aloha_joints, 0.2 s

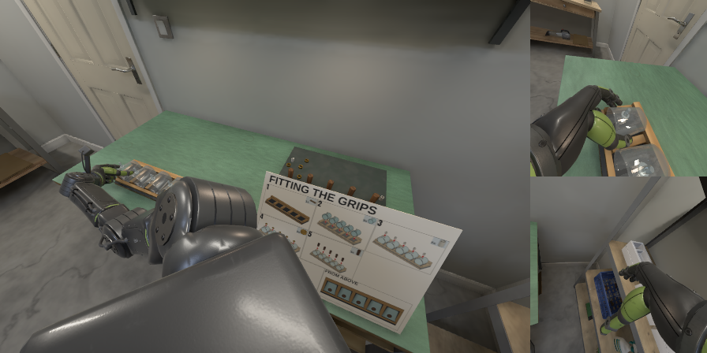R joints 123 40 -80 88 -93 97 -132, 504 -189 506, 0 0 -100, 100 0 0, 96, tips 15 -12 123, 21 106 124, 4 106 125, -13 107 122, -28 104 102. L joints -39 31 127 44 58 -50 15, -240 819 64, 62 48 -62, 67 -73 11, 61, tips 15 -8 125, 24 -85 126, 6 -84 125, -10 -42 63, -22 -40 57. Torso joints 444. Base. Head 66 46. Camera 52 75 614, 28 63 -72, 91 -41 0
[-0.686, 0.540, 2.209, 0.762, 1.013, -0.865, 0.260, 0.64, 0.015, -0.008, 0.125, 0.024, -0.085, 0.126, 0.006, -0.084, 0.125, -0.010, -0.042, 0.063, -0.022, -0.040, 0.057, 2.149, 0.693, -1.402, 1.529, -1.627, 1.695, -2.313, 1.00, 0.015, -0.012, 0.123, 0.021, 0.106, 0.124, 0.004, 0.106, 0.125, -0.013, 0.107, 0.122, -0.028, 0.104, 0.102, 0.444, 0.000, 0.000, 0.000, 1.152, 0.804]

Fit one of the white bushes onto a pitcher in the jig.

[-0.689, 0.537, 2.206, 0.783, 1.005, -0.875, 0.282, 0.63, 0.015, -0.009, 0.125, 0.024, -0.085, 0.126, 0.006, -0.084, 0.125, -0.010, -0.041, 0.065, -0.022, -0.040, 0.058, 2.149, 0.693, -1.402, 1.529, -1.627, 1.695, -2.313, 1.00, 0.015, -0.012, 0.123, 0.021, 0.106, 0.124, 0.004, 0.106, 0.125, -0.013, 0.107, 0.122, -0.028, 0.104, 0.102, 0.444, 0.000, 0.000, 0.000, 1.150, 0.803]
